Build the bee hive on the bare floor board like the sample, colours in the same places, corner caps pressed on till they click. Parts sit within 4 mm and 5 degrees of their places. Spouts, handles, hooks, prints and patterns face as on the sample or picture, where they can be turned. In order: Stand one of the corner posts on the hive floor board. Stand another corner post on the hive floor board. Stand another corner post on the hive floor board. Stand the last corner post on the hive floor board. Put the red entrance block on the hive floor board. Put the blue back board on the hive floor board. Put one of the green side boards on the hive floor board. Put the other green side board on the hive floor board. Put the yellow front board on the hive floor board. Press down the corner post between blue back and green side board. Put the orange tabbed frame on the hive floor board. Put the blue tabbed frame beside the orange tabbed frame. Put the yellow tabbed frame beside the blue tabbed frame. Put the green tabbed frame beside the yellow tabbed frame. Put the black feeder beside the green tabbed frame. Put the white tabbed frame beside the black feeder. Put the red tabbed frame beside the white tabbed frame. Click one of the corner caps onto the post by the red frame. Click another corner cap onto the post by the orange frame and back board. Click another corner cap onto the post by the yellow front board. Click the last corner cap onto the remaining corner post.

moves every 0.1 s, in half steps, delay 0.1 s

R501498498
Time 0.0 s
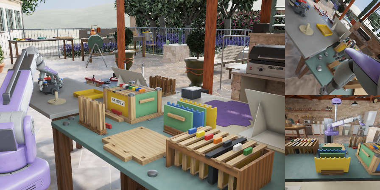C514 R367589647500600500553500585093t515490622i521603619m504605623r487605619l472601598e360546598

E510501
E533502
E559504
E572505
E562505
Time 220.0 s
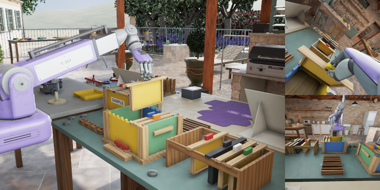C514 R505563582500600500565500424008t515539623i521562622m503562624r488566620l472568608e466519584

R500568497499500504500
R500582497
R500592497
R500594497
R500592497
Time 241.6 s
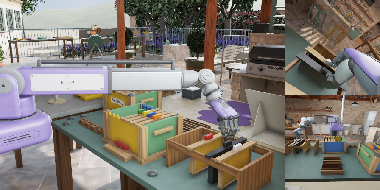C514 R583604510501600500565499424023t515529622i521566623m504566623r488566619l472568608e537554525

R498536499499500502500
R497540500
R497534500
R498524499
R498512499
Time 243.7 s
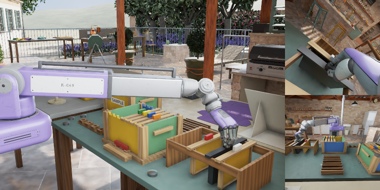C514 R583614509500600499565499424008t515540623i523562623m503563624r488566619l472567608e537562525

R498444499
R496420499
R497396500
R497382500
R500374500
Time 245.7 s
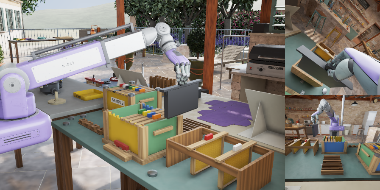C514 R540560551501600499565499424008t515540623i523562623m503563624r488565619l472567608e499517558

R411496585
R411496585
R410496584
R411496582
R411496585
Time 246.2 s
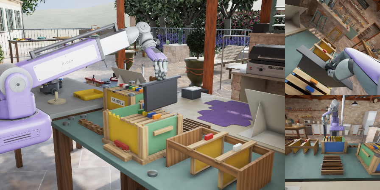C514 R519560571501600499565499424008t515540623i523562623m503563624r488565619l472567608e480516574

R411496585502500501500
R417498579
R423502571
R438508557
R452512546
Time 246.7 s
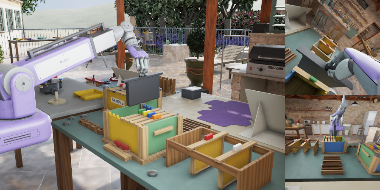C514 R499559590501600499565499424008t515540623i523562623m503563624r488565619l472567608e462516590

R470516529
R484516515
R495510503
R498502499502500501500
hold
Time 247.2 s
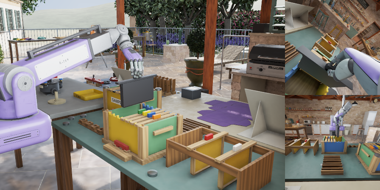C514 R493563596500600500565499424008t515540623i523562623m503563624r488565619l472567608e457519596

hold
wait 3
R501498496
hold
R501498496
hold
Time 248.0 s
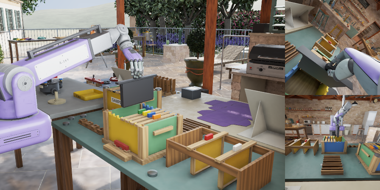C514 R493563596500600500565500424008t515540623i523562623m503563624r488565619l472567608e457519595

hold
R501510496499502502500
R501526496497502503500
R503548497496504505500
R503566497
R503582497
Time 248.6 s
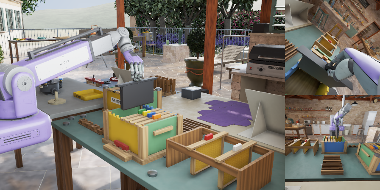C514 R493568595498600498564500423008t515540623i523562623m503563624r488565619l472567608e458523596

R501588496500500503500
R500592497
R500590497500500500500
R500578497
R500564497
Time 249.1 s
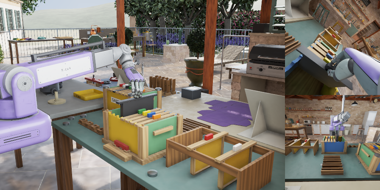C514 R494590595497600498563500423008t515540623i523562623m503563624r488565619l472567608e459541596

R500548497
R498536499
R498528499
R500528497
R500524497
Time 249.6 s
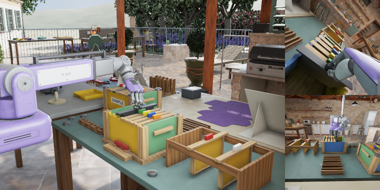C514 R493602595497600497563500423008t515540623i523562623m503563624r488565619l472567608e459551596

R500518497
R500510497
hold
Rt503519492m500495498
Rt504519492
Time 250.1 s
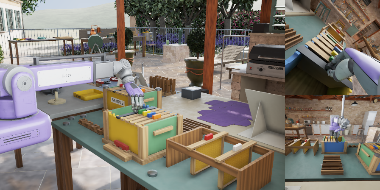C514 R493606595497600497563500423008t515539623i523562623m503562624r488565619l472567608e458555596

hold
hold
Rt501487501i499500500m500499500
Rt504486501i499500500m500499500
Rt505485501i501500500m500501500
Rt501485500i501500500m500501500
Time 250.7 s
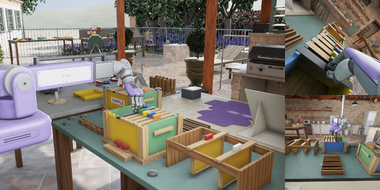C514 R494606595497600497563500423015t517532623i522562623m503561624r488565619l472567608e458555596

Rt497489499
Rt495495500
hold
Rt498501500
hold
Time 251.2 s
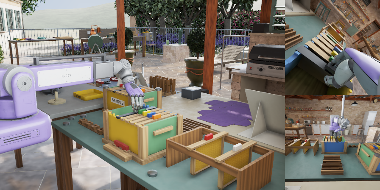C514 R493606595497600497563500423029t515518624i524562623m503561624r488565619l472567608e458555596

Rt500501500
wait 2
R501490496t500510498i497504500m501506499r500501500l501501500
R504474493m501507499
R504446493t500508499m501506499
R508430491m500501500
R533440468t500501500
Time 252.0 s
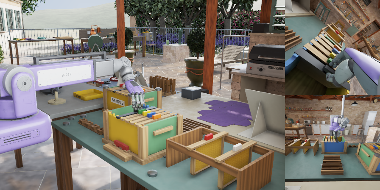C514 R494601595497600497563500423024t515528622i521566623m504568623r488566619l473568608e459551595

R562466437
R580492419501500498500m500499500
R587502414
R587508414
R587510414
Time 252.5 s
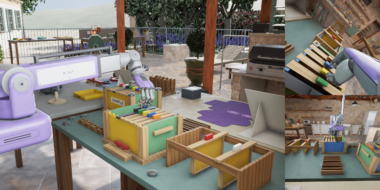C514 R508594581497600498563501423023t515529622i521566623m504567623r488566619l473568608e470545584

R585510413500498497500
R585510413
R585510413
R587510414
R586510415500500497500
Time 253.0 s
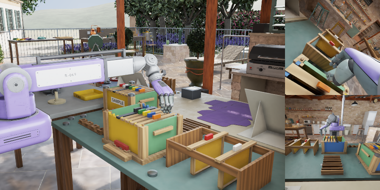C514 R529596561497600499564501423023t515529622i521566623m504566623r488566619l473568608e488547567

R587510414
R587510414
R587510414500498497500
R586510415
R587510414
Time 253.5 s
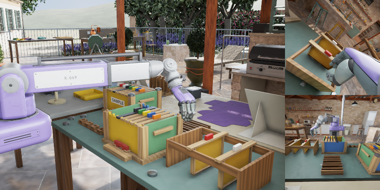C514 R550599540498600499564500423023t515529622i521566623m504566623r488566619l473568608e506549551

R587510414500500497500
R587510414
R586510415
R586510415
R579510420500500497500
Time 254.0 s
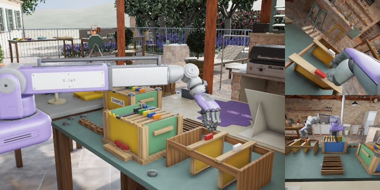C514 R571602520499600499565500424023t515529622i521566623m504566623r488566619l473568608e526551534

R572508428
R559506440
R549504452
R533504465501500498500
R521502479
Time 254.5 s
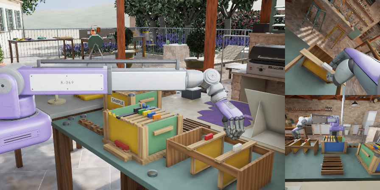C514 R587604504500600499565500424023t515529622i521566623m504566623r488566619l473568608e542553520

R509500489
hold
hold
hold
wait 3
R496496502
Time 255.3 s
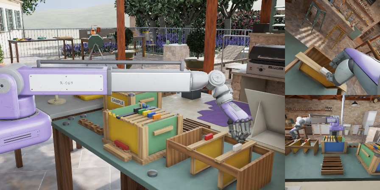C514 R591604501500600500565500424023t515529622i521566623m504566623r488566619l473568608e544553517

hold
hold
hold
R499512502
R497526503
R496538502500498500500
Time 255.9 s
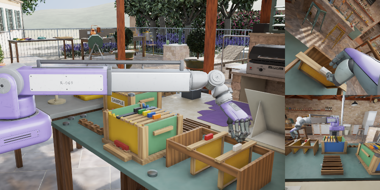C514 R590605501500600500565500424023t515529622i521566623m504566623r488566619l473568608e544554518

R497540500
R498534499
R498524499
R497512500
R497504500
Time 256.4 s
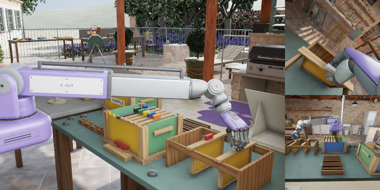C514 R590614501500600500565500424023t515529622i521566623m504566623r488566619l473568608e544561518

hold
R498498499
hold
Rt501514498i501496499m500495500r500499500l500499500
hold
Rt501514498i501496500m500495500
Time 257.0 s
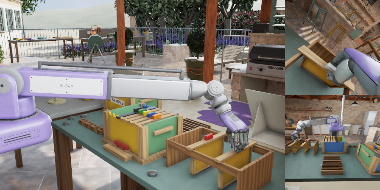C514 R590614501500600500565500424014t515535621i521564622m504564623r488566619l473568608e544562518

Rt501511498i500496500m499495500
Rt501515496
Rt501518494i500495499m499494499
Rt502519493i500494499m500492497
Rt502520492m501491497
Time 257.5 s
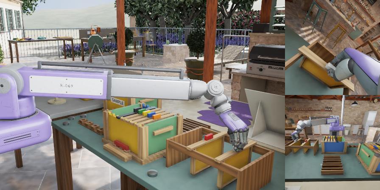C514 R590614502500600500565500424009t515540622i522564623m503563624r488566619l473567608e544562518

hold
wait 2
R498488499
R498472499
R498442499
R498418499
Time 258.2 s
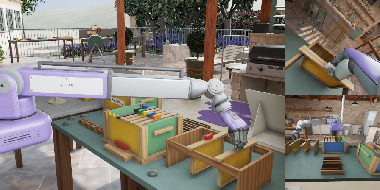C514 R590612501500600500565500424008t515541623i522564623m503564625r488565619l473567608e544560518

R498394499
R498380499
R497374500
R493374505
R480382520
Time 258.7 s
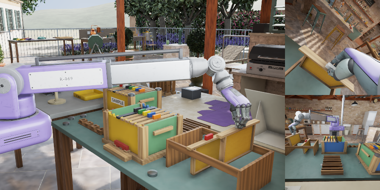C514 R590588501500600500565500424008t515541623i522564623m503564625r488565619l473567608e544539518

R462398536
R439426559
R423456574
R411478585
R410488586
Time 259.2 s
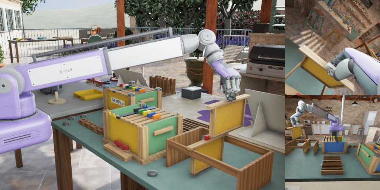C514 R580566512500600500565500424008t515541623i522564623m503564625r488565619l473567608e534521527

R409492588
R410492586
R410494586
R410494586
R410494586
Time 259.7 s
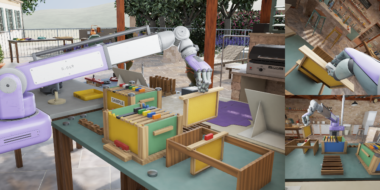C514 R558564533501600500565499424008t515541623i522564623m503564625r488565619l473567608e513519544

R410492586
R410492586
R412492588
R410494589
R410494586
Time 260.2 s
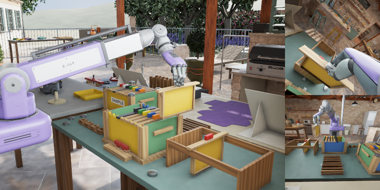C514 R537562554501600499565499424008t515541623i522564623m503564625r488565619l473567608e494518561

R410494586
R410494586
R412494588
R410492589
R412492588
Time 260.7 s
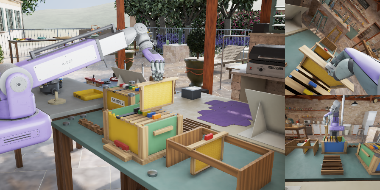C514 R515561575501600499565499424008t515541623i522564623m503564625r488565619l473567608e475517578

R411492585
R415496580
R422498575
R435504563
R450510549
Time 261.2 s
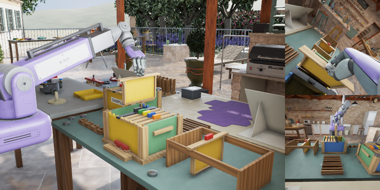C514 R495560595501600499565499424008t515541623i522564623m503564625r488565619l473567608e458516595

R470514529
R484516515
R495510503
hold
hold
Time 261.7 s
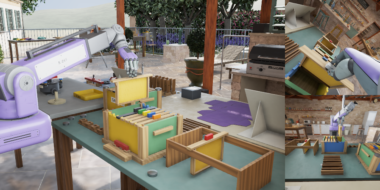C514 R487563603500600500565500424008t515541623i522564623m503564625r488565619l473567608e452519601

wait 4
R501498496
hold
hold
hold
R501510498
R501526498498498499500
R501548498497496497500
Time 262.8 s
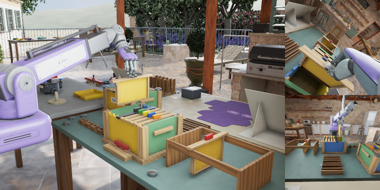C514 R487563603500600500565500424008t515541623i522564623m503564625r488565619l473567608e452519601

R500566497497496497500
R500582497
R500590497
R500592497
R500588497
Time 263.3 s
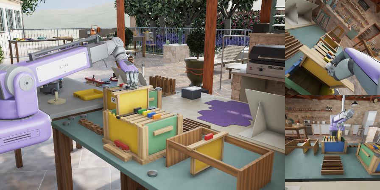C514 R487581603501600498567497426008t515541623i522564623m503564625r488565619l473567608e451534601

R501576498
R501564498
R500548497
R500538497
R500530497
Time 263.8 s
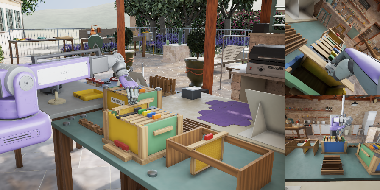C514 R488599603501600498567497426008t515541623i522564623m503564625r488565619l473567608e451549601

R500526497
R500522497
R500518497
R500510497
hold
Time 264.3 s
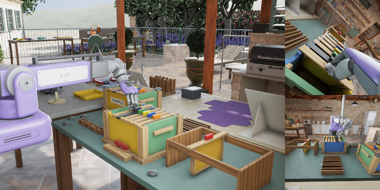C514 R488606603501600498567498426008t515541623i522564623m503564625r488565619l473567608e451555601

hold
R501502498
R501504498
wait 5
Rt501488501i500499500m500499500
Rt504487501i500499500m500499500
Rt506487501m500501500
Rt502486500i500501500m500501500
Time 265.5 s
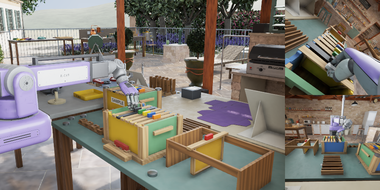C514 R488606602502600498567497426014t517534623i522564623m503562624r488565619l473567608e451556601

Rt497490499
Rt495495500
hold
Rt498501500i500499500
hold
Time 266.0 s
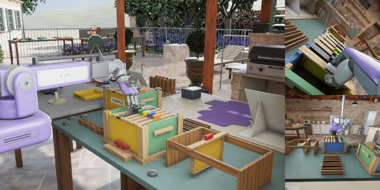C514 R488606602502600498567497426027t515522623i522565623m503563624r488565619l473567608e451556601

Rt500501500
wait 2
R501490496t500506499i499502500m501504499r500501500l500501500
R502474494m501505499
R504454495m501505499
R503444497m500501500
R500450497
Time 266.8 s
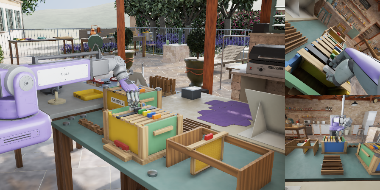C514 R488601602501600498567498426024t515528622i521566623m504568623r487566619l473568608e451552601

R500466497
R500482497m500499500
hold
hold
hold
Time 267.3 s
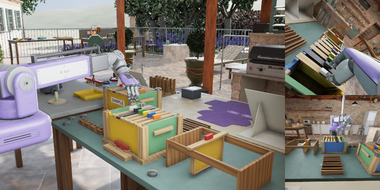C514 R488595602501600498567498426023t515528622i521566623m504566623r487566619l473568608e451546600

hold
B499500500
B490500500
B475500500
B460500500
B452500500
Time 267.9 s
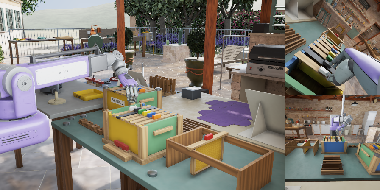C514 R485595600501600498567498426023t515528622i521566623m504566623r488566619l473568608e448546598

B452500500
B460500500
B477500500
hold
hold
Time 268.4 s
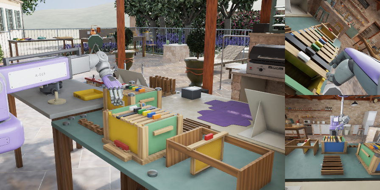C514 R468594585502600498567498426023t515528622i521566623m504566623r488566619l473568608e432546584

hold
hold
hold
R507490492
R519482487
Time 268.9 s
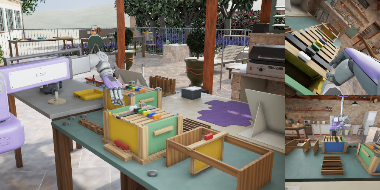C514 R469595586501600498567498426023t515528622i521566623m504566623r488566619l473568608e432546584

R545482472
R569490456
R591502443
R600508438
R606512435500502500500
